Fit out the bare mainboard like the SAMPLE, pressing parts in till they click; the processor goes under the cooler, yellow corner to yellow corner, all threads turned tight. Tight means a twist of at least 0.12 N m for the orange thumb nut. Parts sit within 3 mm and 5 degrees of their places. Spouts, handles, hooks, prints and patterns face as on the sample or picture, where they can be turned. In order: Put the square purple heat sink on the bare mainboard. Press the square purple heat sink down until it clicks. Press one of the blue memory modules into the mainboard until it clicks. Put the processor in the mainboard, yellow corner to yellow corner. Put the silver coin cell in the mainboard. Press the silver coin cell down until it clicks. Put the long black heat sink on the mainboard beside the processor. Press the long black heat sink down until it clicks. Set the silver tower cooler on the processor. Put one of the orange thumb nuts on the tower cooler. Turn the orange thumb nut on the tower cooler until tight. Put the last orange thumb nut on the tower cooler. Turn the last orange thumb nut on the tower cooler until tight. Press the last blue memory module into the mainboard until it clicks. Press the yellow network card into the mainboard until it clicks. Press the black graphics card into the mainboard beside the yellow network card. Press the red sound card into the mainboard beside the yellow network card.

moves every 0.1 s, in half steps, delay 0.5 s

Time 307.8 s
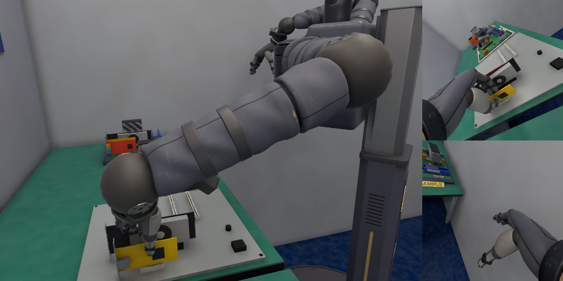C515 R557518600500600500420500561096t515488623i521606624m504606625r487607622l472604602e654452570 L466576361496599513526514404012t515467624i524439625m506440625r490460566l479461559e541502344

Lt499500500i500501500m500501500
Lt500492497i499503498m499503498r500500499l500500499
Lt501485494i498506497m499506496r500500497l500500497
Lt502481492i498508496m499509495l501500497
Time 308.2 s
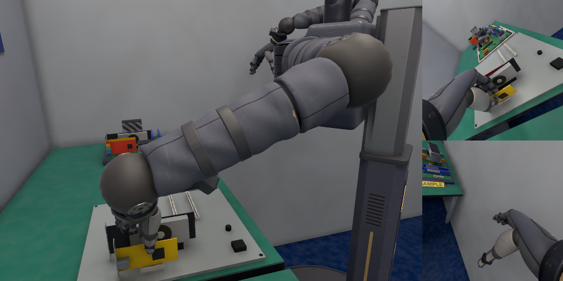C515 R557518600500600500420500561096t515488623i521606624m504606625r487607622l472604602e654452570 L466576361496599513526514404001t515462624i524446626m507446625r490460566l479461559e541502344

Lr500500497
Lt502483493i498509496r500500497l501499498
Ll500500498
Lr500500497l500500498
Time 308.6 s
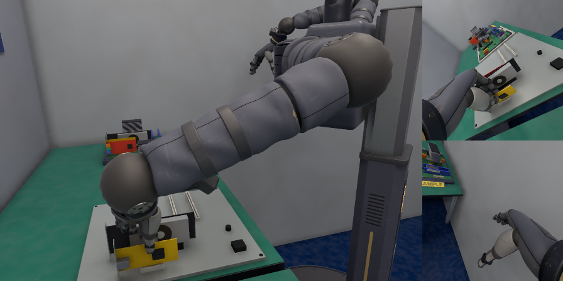C515 R557518600500600500420500561096t515488623i521606624m504606625r487607622l472604602e654452570 L466576361496599513526514404000t515461624i524448625m506448625r490460565l479461559e541502344

Ll500500498
L500496500r500499497l500499498
L500480500
L500458502
